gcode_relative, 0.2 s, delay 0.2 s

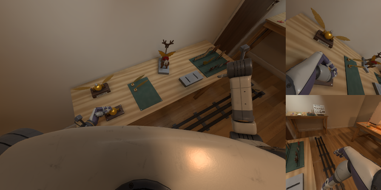R 498 -499 259, 47 -11 -87, -22 -98 0, 96, tips 15 -12 123, 21 106 124, 4 106 125, -13 107 122, -28 104 102. L 329 243 102, 54 -79 -30, -71 -62 34, 0, tips 13 -39 124, 17 -50 125, 6 -45 65, -10 -42 57, -21 -41 53. Base. Head 3 62. Camera 114 4 718, 47 3 -88, 5 -100 0

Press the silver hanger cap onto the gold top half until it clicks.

T2 G91 G1 X0.0 Y0.1 Z-2.0 A-0.5 B0.5 C0.5 S0.0
